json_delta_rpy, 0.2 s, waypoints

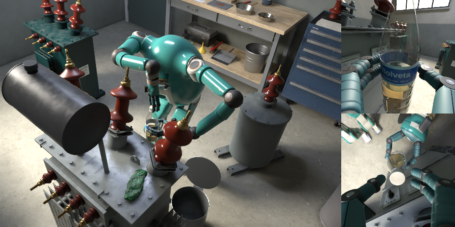R 413 196 1028, 1 3 -100, 49 87 3, 47, tips 0 -33 146, 12 32 147, -12 32 147. L 412 200 887, 47 -88 0, -88 -47 0, 59, tips 0 40 145, 12 -36 146, -12 -36 146. Camera 1306 974 1996, -61 -45 -65, -63 77 6

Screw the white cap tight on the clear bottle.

{"right": {"position": {"x": -0.1, "y": -0.2, "z": -1.0}, "rotation": {"roll": -1.5, "pitch": 0.4, "yaw": 26.5}, "grip": 0.38, "thumb": {"thumb_x": 0.0, "thumb_y": 0.1, "thumb_z": 0.0}, "index": {"index_x": 0.0, "index_y": 0.3, "index_z": 0.1}, "middle": {"middle_x": 0.0, "middle_y": -0.1, "middle_z": -0.2}}, "left": {"position": {"x": 0.0, "y": -0.3, "z": 0.6}, "grip": 0.35, "thumb": {"thumb_x": 0.0, "thumb_y": -23.2, "thumb_z": -4.8}, "index": {"index_x": 0.0, "index_y": 18.4, "index_z": -3.8}, "middle": {"middle_x": 0.0, "middle_y": 18.4, "middle_z": -3.7}}}
